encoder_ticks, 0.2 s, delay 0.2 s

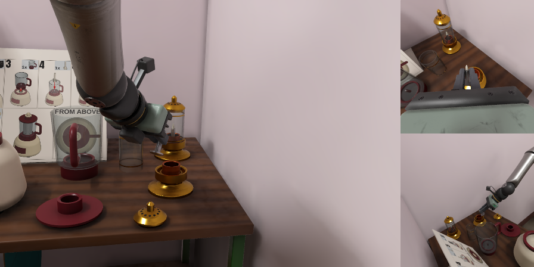R joints 4 62 59 106 38 -28 94, 547 448 872, 48 63 -61, 80 -60 1, 11. Torso joints 492. Camera 456 -291 1106, 23 93 -29, 97 -22 5
2096,2757,2715,3257,2485,1731,3122,11,492

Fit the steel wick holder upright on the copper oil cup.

2197,2967,2832,3273,2133,1628,3192,7,492
